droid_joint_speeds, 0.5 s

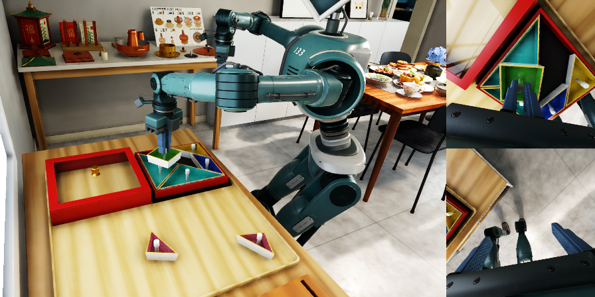R joints 101 51 -85 121 -77 98 -109, 373 -185 235, 0 0 -100, 0 -100 0, 110. L joints 100 44 -111 95 -84 75 21, 489 227 110, 0 0 -100, -47 -88 -1, 12. Torso joints 363. Base. Camera 255 1090 617, 6 -87 -49, -99 -11 8

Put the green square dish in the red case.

[0.00, 0.00, 0.00, 0.00, 0.00, 0.00, 0.00, 0.00, -0.07, -0.35, 0.04, -0.02, -0.01, -0.04, 0.51, 1.00, 0.001, 0.000, 0.000, 0.000]
